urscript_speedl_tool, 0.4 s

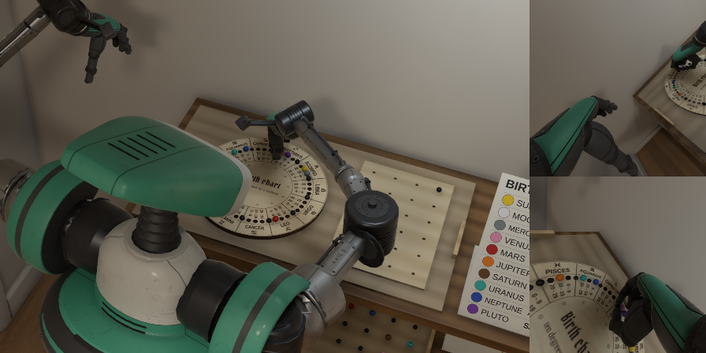R 91 1367 1398, -2 100 -1, -11 1 99, 1, tips 17 34 106, 19 56 108, 7 44 66, -10 41 60, -22 41 54. L -262 1127 1394, -1 100 0, -53 0 -85, 96, tips 15 12 123, 21 -106 124, 4 -106 125, -13 -107 122, -28 -104 102. Base. Camera 1414, 4 72 69, 100 -5 0

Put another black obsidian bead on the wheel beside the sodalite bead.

speedl(in_tool([0.084, 0.072, 0.013, -0.01, 0.00, -0.12]), a=5) # right
rq_move(255) # right
set_thumb([0.000, 0.000, 0.000]) # right
set_index([0.000, 0.000, 0.000]) # right
set_middle([0.000, 0.000, 0.000]) # right
set_ring([0.000, 0.000, 0.000]) # right
set_little([0.000, 0.000, 0.000]) # right
speedl(in_tool([0.000, 0.000, 0.000, 0.00, 0.00, 0.00]), a=5) # left
rq_move(0) # left
set_thumb([0.000, 0.000, 0.000]) # left
set_index([0.000, 0.000, 0.000]) # left
set_middle([0.000, 0.000, 0.000]) # left
set_ring([0.000, 0.000, 0.000]) # left
set_little([0.000, 0.000, 0.000]) # left
set_base([0.000, 0.000, 0.000])
